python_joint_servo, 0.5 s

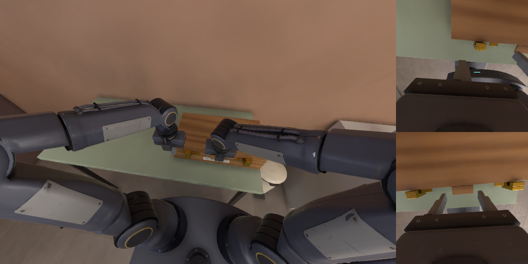R joints -51 18 -8 121 -28 49 61, 334 -31 132, 22 0 -98, 0 -100 0, 76. L joints -44 2 -22 122 -19 65 32, 311 157 160, 0 0 -100, 0 -100 0, 0. Torso joints 424. Base. Camera 46 12 651, 61 9 -78, 15 -99 0
right.servo_j([-0.886, 0.311, -0.146, 2.110, -0.485, 0.854, 1.056])
right.gripper.move(0.076)
left.servo_j([-0.777, 0.040, -0.384, 2.130, -0.339, 1.131, 0.556])
left.gripper.move(0.000)
torso.move(0.424)
base.move(0.000, 0.000, 0.000)

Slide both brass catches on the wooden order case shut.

right.servo_j([-0.763, 0.154, -0.172, 2.102, -0.402, 1.004, 0.811])
right.gripper.move(0.066)
left.servo_j([-0.758, 0.093, -0.394, 2.112, -0.327, 1.091, 0.532])
